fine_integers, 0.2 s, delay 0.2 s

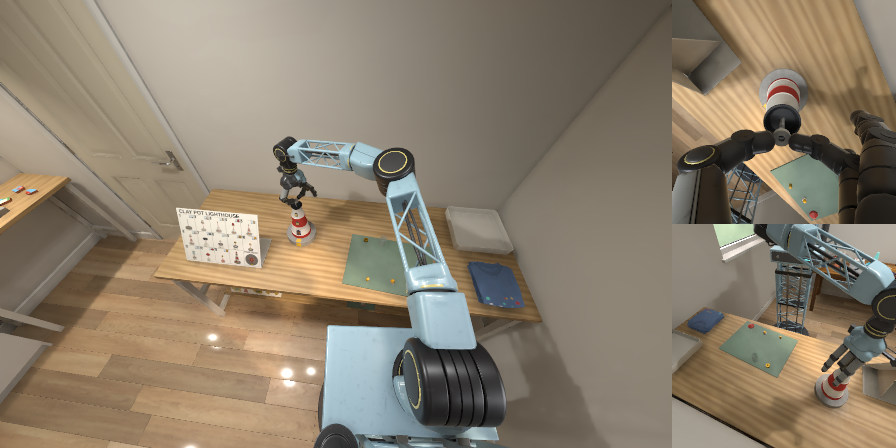R 799 429 296, -1 0 -100, 72 -70 -1, 15, tips 0 -23 159, 30 95 176, 0 16 160, -30 95 176. Camera 16 206 1086, 63 2 -78, 3 -100 0
79867,42860,29582,-28911,-12208,151,1513,0,-2291,15859,3034,9520,17626,0,1552,16013,-3034,9507,17619

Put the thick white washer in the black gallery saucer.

80159,43210,29234,-28903,-12233,125,49,0,-1600,15472,3034,9509,17635,0,636,15560,-3034,9468,17636
